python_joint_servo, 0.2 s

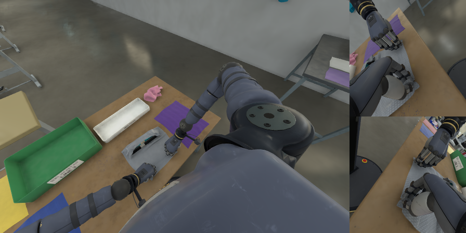R joints 68 51 -136 105 -53 8 88, 283 -185 14, 0 2 -100, -8 100 2, 0, tips 16 42 122, 21 56 124, 4 58 124, -12 56 122, -28 58 109. L joints 46 32 -111 108 16 -31 29, 262 -3 15, 1 -2 -100, -18 98 -2, 2, tips 16 -41 122, 21 -57 124, 4 -58 124, -13 -55 121, -27 -57 109. Torso joints 850. Base. Head -40 56. Camera 105 -46 750, 43 -36 -83, -64 -77 0
right.servo_j([1.193, 0.890, -2.370, 1.826, -0.921, 0.134, 1.540])
right.gripper.move(0.000)
right.move_thumb(0.016, 0.042, 0.122)
right.move_index(0.021, 0.056, 0.124)
right.move_middle(0.004, 0.058, 0.124)
right.move_ring(-0.012, 0.056, 0.122)
right.move_little(-0.028, 0.058, 0.109)
left.servo_j([0.803, 0.560, -1.943, 1.887, 0.286, -0.547, 0.510])
left.gripper.move(0.002)
left.move_thumb(0.016, -0.041, 0.122)
left.move_index(0.021, -0.057, 0.124)
left.move_middle(0.004, -0.058, 0.124)
left.move_ring(-0.013, -0.055, 0.121)
left.move_little(-0.027, -0.057, 0.109)
torso.move(0.850)
base.move(0.000, 0.000, 0.000)
head.move(-0.695, 0.976)

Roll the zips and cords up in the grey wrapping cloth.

right.servo_j([1.191, 0.889, -2.369, 1.824, -0.921, 0.133, 1.540])
right.gripper.move(0.001)
right.move_thumb(0.016, 0.050, 0.119)
right.move_index(0.021, 0.051, 0.122)
right.move_middle(0.004, 0.056, 0.124)
right.move_ring(-0.012, 0.054, 0.122)
right.move_little(-0.028, 0.056, 0.109)
left.servo_j([0.805, 0.560, -1.943, 1.886, 0.289, -0.547, 0.509])
left.gripper.move(0.000)
left.move_thumb(0.017, -0.049, 0.119)
left.move_index(0.021, -0.051, 0.123)
left.move_middle(0.004, -0.055, 0.123)
left.move_ring(-0.013, -0.054, 0.121)
left.move_little(-0.027, -0.056, 0.109)
